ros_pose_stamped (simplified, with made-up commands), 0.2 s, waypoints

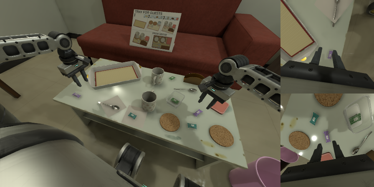R 526 -88 88, 0 0 -100, 49 87 0, 34. L 341 507 119, 0 -1 -100, -100 1 0, 35. Base. Head 28 48. Camera 109 37 500, 59 32 -74, 47 -88 0
right_pose: {position: {x: 0.5259, y: -0.0879, z: 0.0879}, orientation: {x: 0.253, y: 0.967, z: 0.000, w: 0.000}}
right_gripper: {position: 0.0345}
left_pose: {position: {x: 0.3410, y: 0.5071, z: 0.1191}, orientation: {x: 0.704, y: -0.710, z: 0.005, w: 0.001}}
left_gripper: {position: 0.0346}
base: {forward: 0.0000, left: 0.0000, turn_left: 0.000}
head: {pan: 0.492, tilt: 0.839}

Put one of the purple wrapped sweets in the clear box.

right_pose: {position: {x: 0.5259, y: -0.0879, z: 0.0879}, orientation: {x: 0.259, y: 0.966, z: 0.000, w: -0.001}}
left_pose: {position: {x: 0.3126, y: 0.5600, z: 0.1091}, orientation: {x: 0.694, y: -0.720, z: 0.003, w: 0.000}}
base: {forward: -0.0001, left: -0.0001, turn_left: 0.000}
head: {pan: 0.490, tilt: 0.838}
